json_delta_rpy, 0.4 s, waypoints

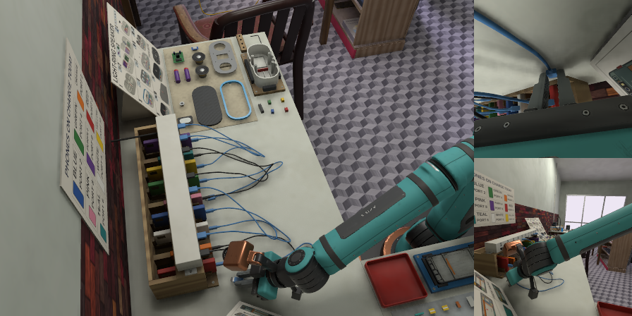R 748 -61 867, 59 -42 -69, 57 82 0, 15. Camera 889 310 1964, -21 -55 -81, -92 39 -3

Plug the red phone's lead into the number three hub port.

{"arm": {"position": {"x": -19.1, "y": -0.9, "z": 114.4}, "rotation": {"roll": 0.3, "pitch": 0.5, "yaw": 10.0}, "grip": 0.00}}
